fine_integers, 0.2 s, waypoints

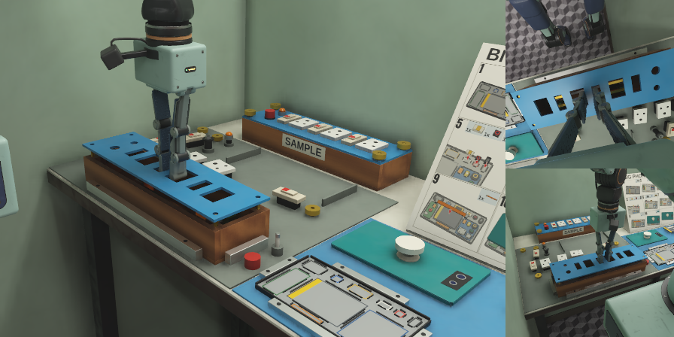R 373 24 886, 0 2 -100, 0 100 2, 15. Base. Camera -69 -619 1200, 64 67 -38, 73 -68 2
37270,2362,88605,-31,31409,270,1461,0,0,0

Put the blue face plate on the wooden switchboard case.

37171,2374,88305,-31,31420,134,909,1,-22,1
